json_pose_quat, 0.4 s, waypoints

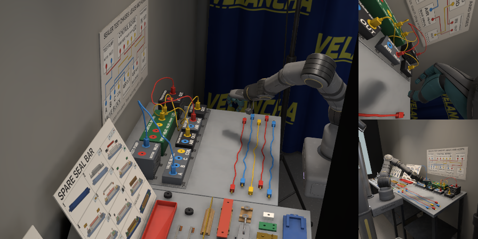R 446 -205 114, 7 -47 -88, 86 -41 30, 12, tips 13 22 105, 13 57 105, 5 37 62. Base. Camera 340 1654 969, 15 -88 -44, -98 -19 3
{"arm": {"position": [0.446, -0.205, 0.114], "rotation": [0.230, 0.835, 0.491, -0.091], "gripper": 0.012, "thumb": [0.013, 0.022, 0.105], "index": [0.013, 0.057, 0.105], "middle": [0.005, 0.037, 0.062]}, "base": [0.000, 0.000, 0.000]}

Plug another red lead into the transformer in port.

{"arm": {"position": [0.414, -0.273, 0.077], "rotation": [0.268, 0.682, 0.634, -0.247], "index": [0.013, 0.058, 0.105]}}
